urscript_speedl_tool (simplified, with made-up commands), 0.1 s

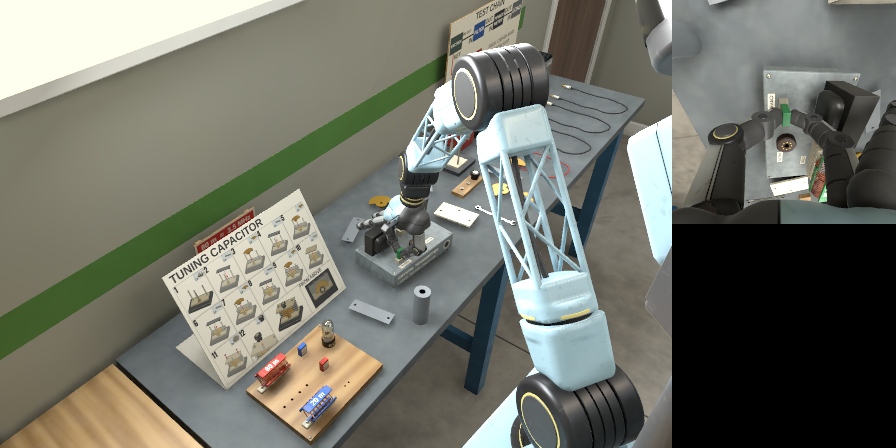R 146 1000 1131, -9 99 9, -68 -13 72, 3, tips 0 -12 174, 30 127 155, 0 14 176, -30 126 156. Base. Camera 1095, -2 63 78, 100 3 0

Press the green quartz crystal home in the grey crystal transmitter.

speedl(in_tool([0.000, 0.005, -0.036, 0.00, 0.00, 0.00]), a=5)
rq_move(255)
set_thumb([0.000, 0.000, 0.000])
set_index([0.000, 0.000, 0.000])
set_middle([0.000, 0.000, 0.000])
set_ring([0.000, 0.000, 0.000])
set_base([0.000, 0.000, 0.00])
